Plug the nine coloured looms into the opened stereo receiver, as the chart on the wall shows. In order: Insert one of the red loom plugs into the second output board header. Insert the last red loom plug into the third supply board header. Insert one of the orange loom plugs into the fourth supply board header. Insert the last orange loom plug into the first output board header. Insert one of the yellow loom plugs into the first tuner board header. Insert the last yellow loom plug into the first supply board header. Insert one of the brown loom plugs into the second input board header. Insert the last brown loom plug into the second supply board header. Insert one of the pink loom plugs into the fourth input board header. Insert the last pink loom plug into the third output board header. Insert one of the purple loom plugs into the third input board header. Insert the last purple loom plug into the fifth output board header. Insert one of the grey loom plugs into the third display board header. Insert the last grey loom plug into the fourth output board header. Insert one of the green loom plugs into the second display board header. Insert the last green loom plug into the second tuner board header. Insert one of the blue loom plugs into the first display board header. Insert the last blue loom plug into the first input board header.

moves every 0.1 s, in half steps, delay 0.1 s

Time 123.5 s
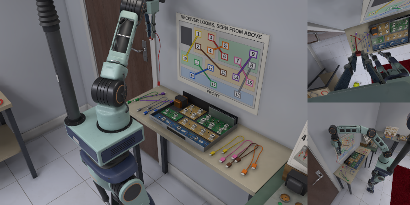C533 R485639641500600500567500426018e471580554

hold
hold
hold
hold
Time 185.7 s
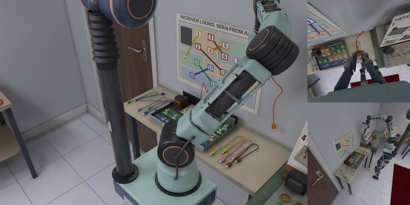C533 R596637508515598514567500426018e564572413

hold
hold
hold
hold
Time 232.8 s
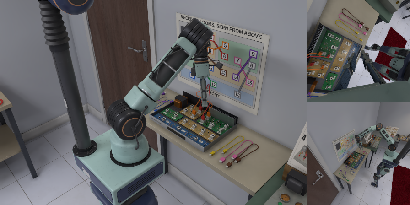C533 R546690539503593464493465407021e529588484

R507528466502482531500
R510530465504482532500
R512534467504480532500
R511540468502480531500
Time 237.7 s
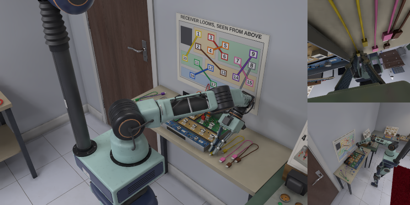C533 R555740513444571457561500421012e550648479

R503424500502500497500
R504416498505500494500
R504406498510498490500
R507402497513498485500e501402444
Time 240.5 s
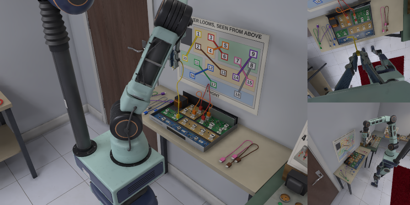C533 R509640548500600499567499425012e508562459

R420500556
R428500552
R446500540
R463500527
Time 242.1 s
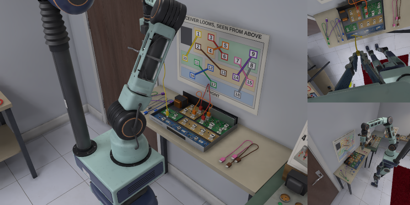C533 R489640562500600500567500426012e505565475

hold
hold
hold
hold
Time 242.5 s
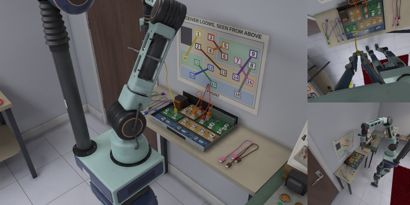C533 R489640562500600500567500426012e505565475

hold
hold
hold
hold
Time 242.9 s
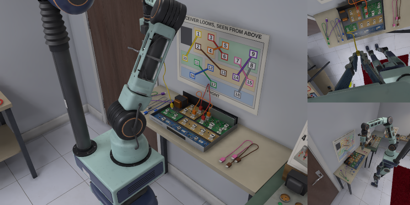C533 R489640562500600500567500426012e505565475

hold
hold
hold
hold
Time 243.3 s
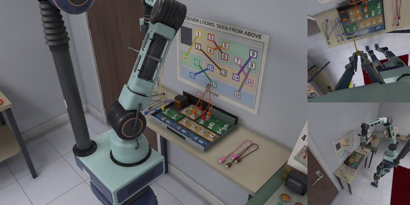C533 R489640562500600500567500426012e505565475

hold
hold
hold
hold
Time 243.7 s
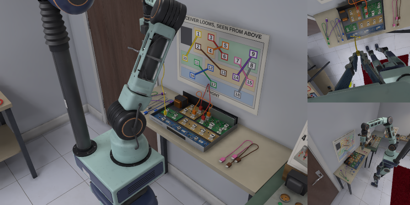C533 R489640562500600500567500426012e505565475

hold
hold
hold
hold
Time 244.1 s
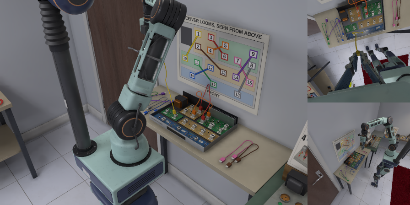C533 R489640562500600500567500426012e505565475

hold
hold
hold
hold
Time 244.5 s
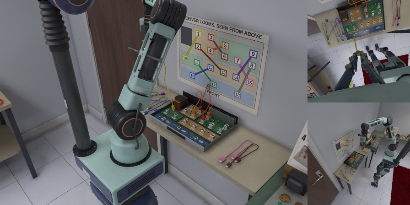C533 R489640562500600500567500426012e505565475

hold
hold
hold
hold
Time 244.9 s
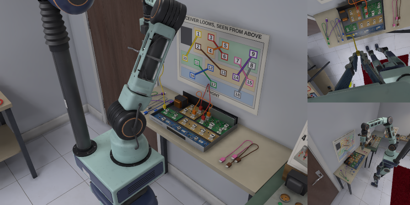C533 R489640562500600500567500426012e505565475

hold
hold
hold
hold
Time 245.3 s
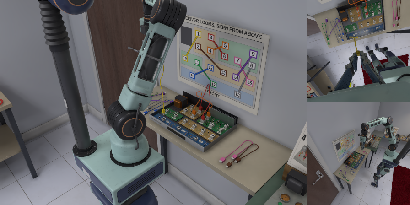C533 R489640562500600500567500426012e505565475

hold
hold
hold
hold
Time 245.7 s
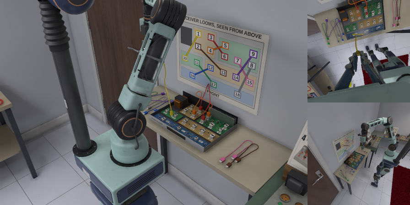C533 R489640562500600500567500426012e505565475

hold
hold
hold
hold
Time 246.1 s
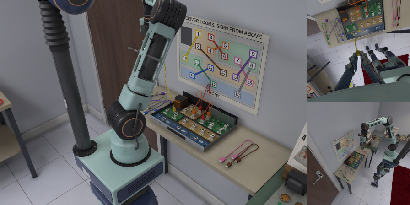C533 R489640562500600500567500426012e505565475

hold
hold
hold
hold
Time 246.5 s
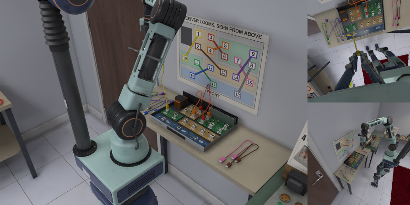C533 R489640562500600500567500426012e505565475

hold
hold
hold
hold
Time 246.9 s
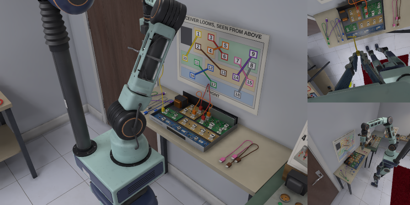C533 R489640562500600500567500426012e505565475

hold
hold
hold
hold
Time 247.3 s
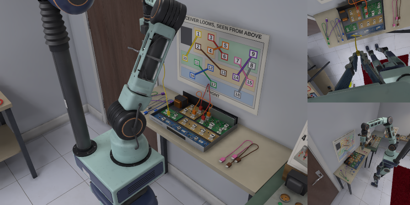C533 R489640562500600500567500426012e505565475

hold
hold
hold
hold
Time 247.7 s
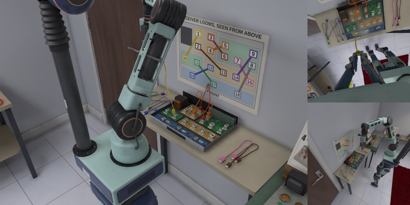C533 R489640562500600500567500426012e505565475

hold
hold
hold
hold
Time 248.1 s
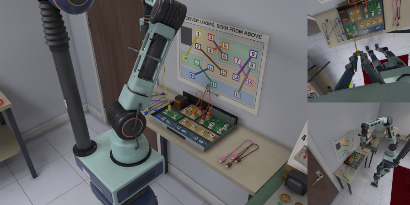C533 R489640562500600500567500426012e505565475

hold
hold
hold
hold
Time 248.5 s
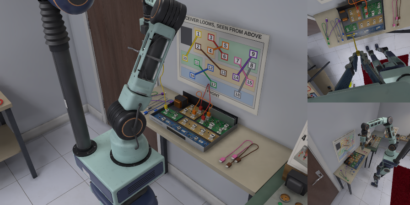C533 R489640562500600500567500426012e505565475

hold
hold
hold
hold
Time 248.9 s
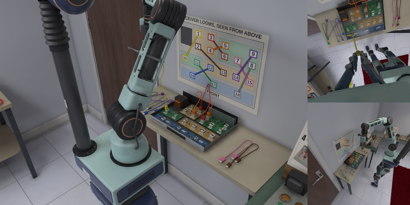C533 R489640562500600500567500426012e505565475

hold
hold
hold
hold
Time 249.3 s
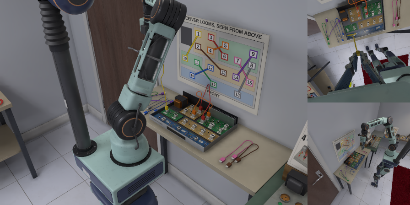C533 R489640562500600500567500426012e505565475

hold
hold
hold
hold
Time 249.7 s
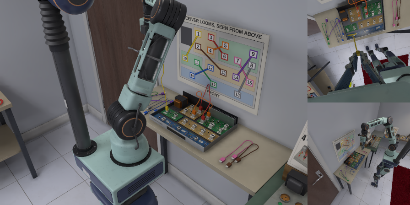C533 R489640562500600500567500426012e505565475

hold
hold
hold
hold
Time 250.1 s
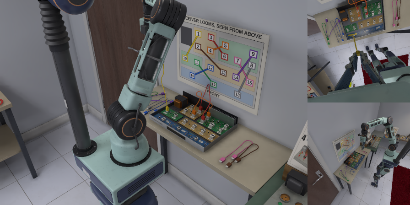C533 R489640562500600500567500426012e505565475

hold
hold
hold
hold
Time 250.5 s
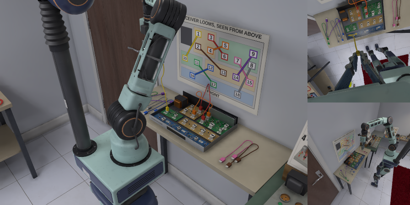C533 R489640562500600500567500426012e505565475

hold
hold
R503528492
R503558485
R504580488
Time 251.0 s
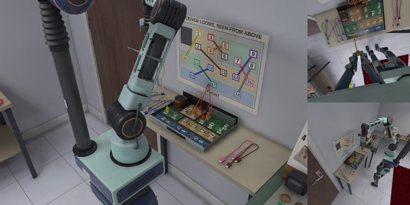C533 R489642561500600500567500426012e505565475

R502594494
R502600504504500498500e523522519
R503600512507500493500
R506590529513500485500
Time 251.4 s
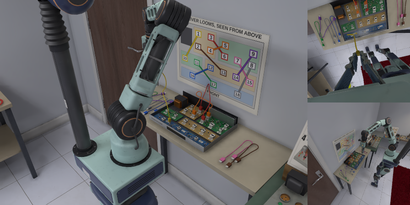C533 R490662560501600500567500425012e509568477

R510580547521500478500
R513570557524500473500
R515564561526500472500
R515558561527500473500
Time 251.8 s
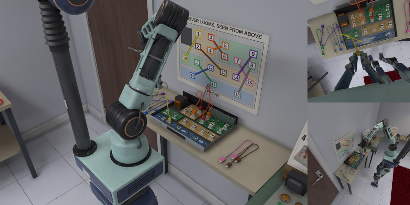C533 R492681569515598512567499425012e507571486

R515560561527498473500e464518556
R515560561526498472500e464528563
R515560561526500472500e462536569
R515560561527500473500e464548573
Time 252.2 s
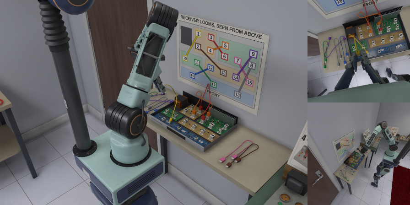C533 R494693580531591527567499426012e499576499

R512562558527500473500e470560575
R511570550522500476500
R508574540517500483500
R505572524513500489500
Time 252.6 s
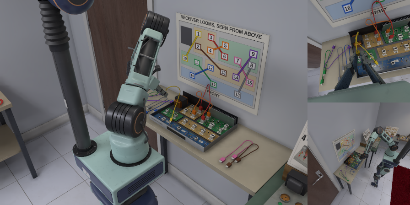C533 R497709593549576543567499425012e493589515

R503568510
R502556504
R502542501
R502522501
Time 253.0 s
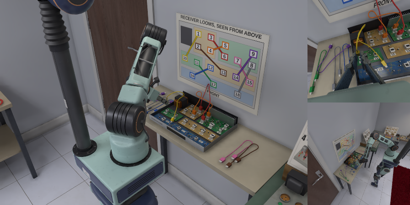C533 R498724596553571547567500425012e491602524

hold
hold
hold
hold
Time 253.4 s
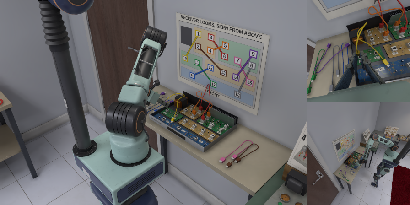C533 R498727597553571547567500425012e491604525

R498506499
R498512499
R498516499
R498516499e508514503
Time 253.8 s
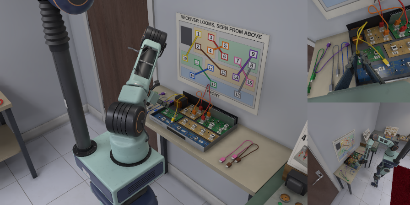C533 R498728596553571547567500425012e491605525

R498512499
R502510501
R502508504
R500510503
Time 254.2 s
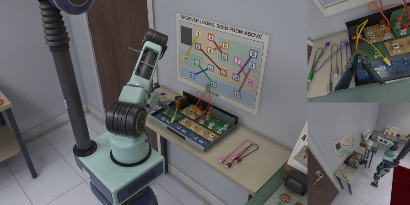C533 R498731596553571547567500425012e492608526

R500512500
R498512499
R498512499
hold
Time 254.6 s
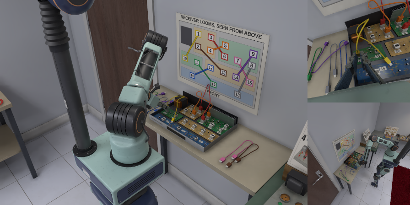C533 R498733597553570548567500425012e492609527

R498508499
hold
hold
R498512499
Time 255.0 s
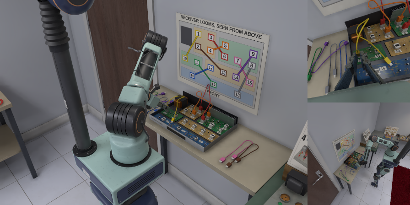C533 R498733597553570548567500425012e492610527

R498518499
R500520500
R500522500
R500522500
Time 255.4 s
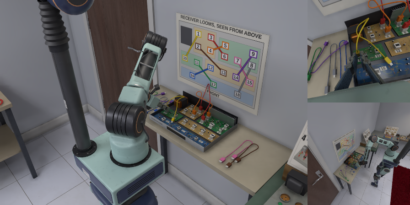C533 R498734597554569548567500425012e491611528

hold
hold
R500518500
R500520500
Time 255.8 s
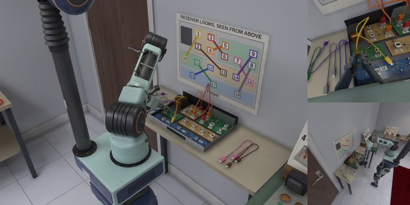C533 R498734597553570548567500425012e491611528

hold
hold
R500510500
R500502500495500504510
R500500500498500503508
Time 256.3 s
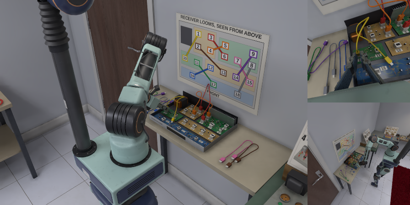C533 R498734597553570548567500425012e491611528

hold
R501498498
R497496498
R485480489
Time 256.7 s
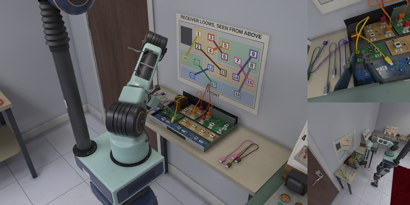C533 R498734597553571547567500425020e492610527

R474460478
R465442467
R461430465
R460422466e487434466
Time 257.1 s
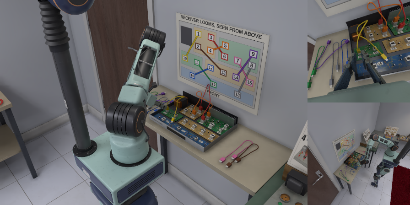C533 R494728593552571547567501426020e490603525

R465420470
R482432480
R491444491
R498466499
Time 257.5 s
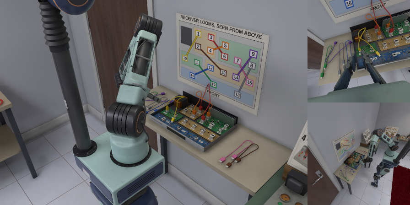C533 R486710586552571548567501426020e487589517

R499484502
R500494503
hold
hold
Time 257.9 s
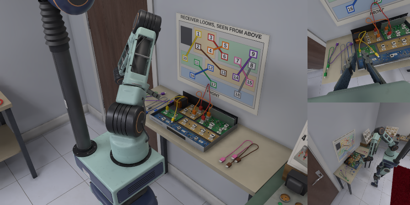C533 R486705586552571547567500425020e486585514

hold
R500500500498500499500
R505500504
R509498511495500496500e510510507
R518498520493502493500e515518511
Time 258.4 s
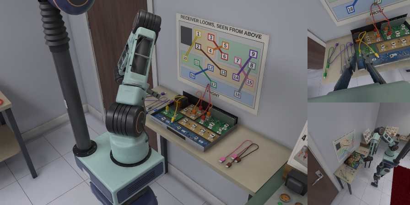C533 R486705586553571547567500425020e486585514

R525498523487504491500e515526516
R531498525483504490500e517532517
R537500524478506489500e520538520
R542504521473508490500e524544522
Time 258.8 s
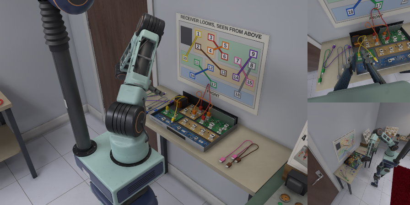C533 R491704591558571539565488424020e490590517

R544506515467508494500e526548522
R544512505461508499500e529552518
R542518493455506507500e529558518
R538522485452504515500e531558515
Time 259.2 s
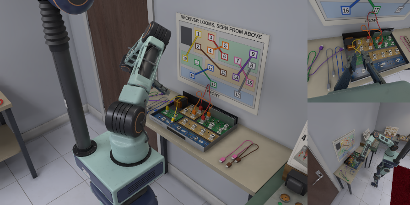C533 R501706594563575517559467426020e495601522

R532524476450504521500e532564513
R524526470450502528500e528566513
R516528467454498536500e525560510
R510524465458496541500e525556503
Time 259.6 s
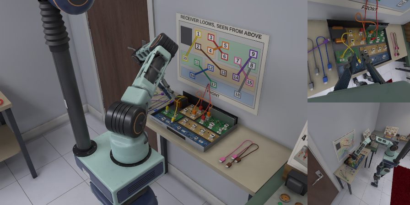C533 R507711590551585485564451440020e502615525

R506520465464496543500
R501518468470496545500
R497514473477494542500
R496510478483494537500
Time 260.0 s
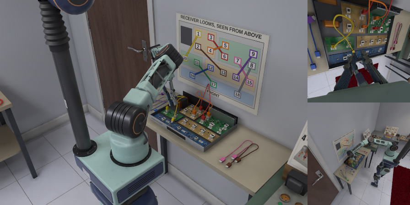C533 R509715582524589462580460455020e506627526

R497508483489496532500
R499504487492498524500
R500502493496498512500
R498502496499498504500
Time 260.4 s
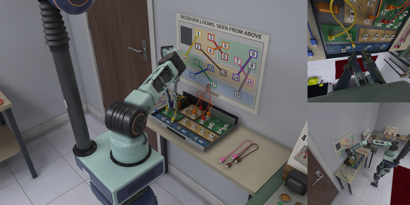C533 R509717579503588453589476461020e509633526

hold
hold
hold
hold
R500500500500500500504
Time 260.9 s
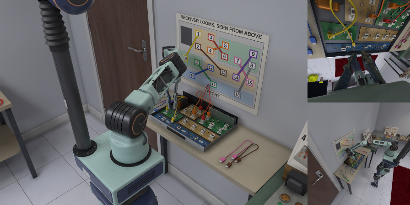C533 R508717578502588453590478462020e510634525

hold
hold
hold
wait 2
R500520500496504502500
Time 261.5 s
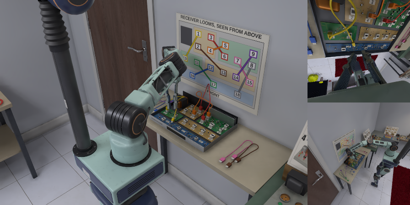C533 R508717578502588453590478462024e510634525

R500542500494508505500
R497556500494508505500
R498554499495506504500
R500546500
